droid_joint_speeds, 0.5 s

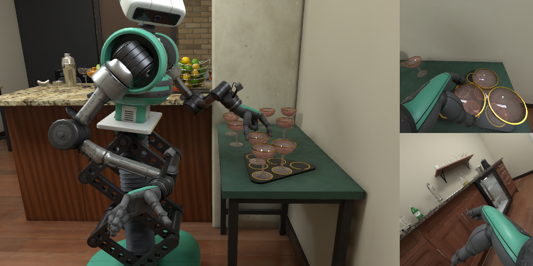R joints -41 8 15 120 113 98 2, 119 -544 77, 31 -93 -20, -92 -34 17, 96, tips 15 -12 123, 21 106 124, 4 106 125, -13 107 122, -28 104 102. L joints 40 23 -60 120 3 -87 101, 460 -43 128, 20 -47 -86, -91 -42 2, 82, tips 14 2 125, 24 -95 126, 6 -96 126, -10 -43 56, -22 -42 51. Torso joints 239. Base. Camera 271 -1140 465, -3 96 -28, 100 3 -1

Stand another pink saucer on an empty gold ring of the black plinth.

[0.00, 0.00, 0.00, 0.00, 0.00, 0.00, 0.00, 0.00, 0.000, 0.000, 0.000, 0.000, 0.000, 0.000, 0.000, 0.000, 0.000, 0.000, 0.000, 0.000, 0.000, 0.000, 0.000, -0.03, -0.01, -0.02, -0.07, -0.04, 0.07, 0.01, 0.29, 0.004, -0.001, 0.000, 0.000, 0.000, 0.000, 0.000, 0.000, 0.000, 0.000, 0.000, 0.000, 0.000, 0.000, 0.000, 0.000, 0.000, 0.000, 0.000]
